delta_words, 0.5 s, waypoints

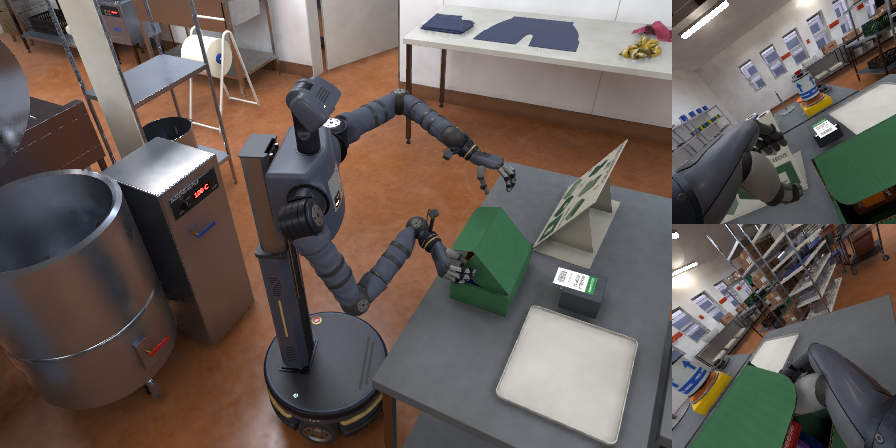R 321 1143 1132, 91 29 -29, -32 8 -94, 0, tips 17 38 124, 22 51 124, 6 51 125, -12 55 120, -28 50 110. L 443 1031 1384, 29 89 -34, -78 43 46, 60, tips 15 -9 125, 21 -84 125, 4 -84 125, -12 -85 122, -28 -87 109. Base. Camera 2104, -5 63 77, 100 8 0

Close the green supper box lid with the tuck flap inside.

R right 1 down 2 tipaway 0t500525489i499491496m499487492r500500500l500500500 L left 28 down 12 near 55 tipaway 16 cw 12 tipleft 9 open 1t500500500m500500499l500501500 B500500500
